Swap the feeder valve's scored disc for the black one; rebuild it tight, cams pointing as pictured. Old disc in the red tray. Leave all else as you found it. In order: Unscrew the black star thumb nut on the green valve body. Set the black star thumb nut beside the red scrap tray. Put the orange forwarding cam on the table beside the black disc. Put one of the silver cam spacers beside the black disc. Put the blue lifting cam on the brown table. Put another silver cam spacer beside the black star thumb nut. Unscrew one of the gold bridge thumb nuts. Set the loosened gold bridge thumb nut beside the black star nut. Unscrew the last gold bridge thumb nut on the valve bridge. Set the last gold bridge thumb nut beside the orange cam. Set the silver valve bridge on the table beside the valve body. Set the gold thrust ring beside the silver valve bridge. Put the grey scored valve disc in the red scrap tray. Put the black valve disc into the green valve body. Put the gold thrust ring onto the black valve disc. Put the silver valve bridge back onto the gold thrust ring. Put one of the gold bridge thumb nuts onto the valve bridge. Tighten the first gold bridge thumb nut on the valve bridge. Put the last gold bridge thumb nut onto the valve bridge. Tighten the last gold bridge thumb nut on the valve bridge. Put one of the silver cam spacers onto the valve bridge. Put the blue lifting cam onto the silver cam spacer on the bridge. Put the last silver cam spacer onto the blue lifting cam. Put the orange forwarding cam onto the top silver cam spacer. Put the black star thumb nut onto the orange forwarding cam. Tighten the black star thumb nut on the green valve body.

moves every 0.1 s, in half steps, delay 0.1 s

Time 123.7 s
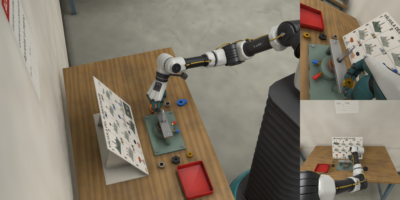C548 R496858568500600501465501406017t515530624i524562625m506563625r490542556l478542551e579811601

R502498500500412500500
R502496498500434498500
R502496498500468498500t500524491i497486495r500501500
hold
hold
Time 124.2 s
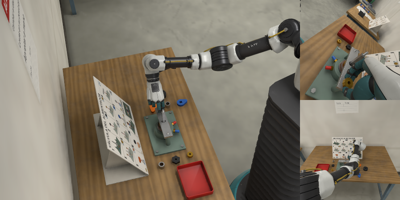C548 R496858568500600499518499402018t516530624i524562625m506563625r490543556l478542551e567804588

Rt500524491i498487495
Rt500512497i499494498m500494498
R502496500502506500500t500499500i500501500m500501500
R502496500502532502500t500498500i499503500m500502500
R502496500502562502500t500496500i499504500m500504500
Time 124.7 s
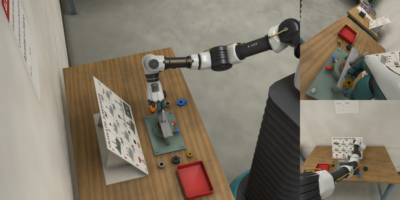C548 R496858568501600500515500401020t516528624i525563626m506564626r490543556l478542551e569805590

R504496501500584500500t500492500i499509500m500509500r500498502l500499502
R506496499498592500500t500492500i500509500m500508500r500498504l500499503
R506496499498596500500t499496500i500506500m500505500r500498507l500499503
R505496495498596502500i500501500l501498505
R503496495498594502500r500500503l501499503
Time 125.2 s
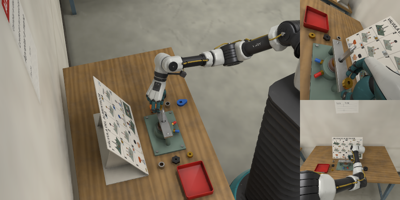C548 R496858568501600500444501417038t515520624i524574626m506573625r490541561l478541554e587815606

R501498496500596500500r500500502
R502498498500600500500r500500502l500500502
R502498498500606500500r500500502
R502498500502612500500r500500502
R500498500502616500500l501500501
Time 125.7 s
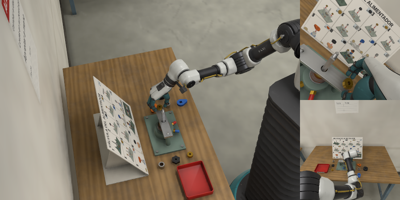C548 R496858568500600499401500489037t515521624i524573626m506573625r490541565l478540558e596826594

R502498498502616500500l501500501
R502498498502616500500
R502498498504618497500l500499501
R502498498504618497500
R504498497502616498500
